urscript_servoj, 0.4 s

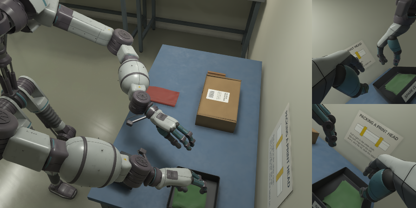R joints 111 36 -137 75 3 -11 116, 927 -269 969, 33 9 -94, 91 25 34, 44, tips 22 50 152, 30 115 155, 6 115 154. L joints 68 23 -74 89 -11 -43 75, 856 -101 997, 60 -22 -77, -72 26 -64, 43, tips 22 -51 152, 29 -114 154, 6 -115 155. Torso joints 545. Base. Camera 950 -733 1939, -20 65 -74, 96 29 0
servoj([1.9417, 0.6369, -2.3967, 1.3068, 0.0437, -0.1891, 2.0325]) # right
rq_move(161) # right
set_thumb([0.022, 0.050, 0.152]) # right
set_index([0.030, 0.115, 0.155]) # right
set_middle([0.006, 0.115, 0.154]) # right
servoj([1.1873, 0.4054, -1.2932, 1.5452, -0.1977, -0.7428, 1.3165]) # left
rq_move(162) # left
set_thumb([0.022, -0.051, 0.152]) # left
set_index([0.029, -0.114, 0.154]) # left
set_middle([0.006, -0.115, 0.155]) # left
set_torso([0.545])
set_base([0.000, 0.000, 0.0000])

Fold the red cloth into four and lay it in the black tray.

rq_move(162) # right
set_thumb([0.022, 0.051, 0.152]) # right
rq_move(113) # left
set_thumb([0.015, -0.009, 0.155]) # left
set_index([0.031, -0.097, 0.157]) # left
set_middle([0.004, -0.098, 0.158]) # left
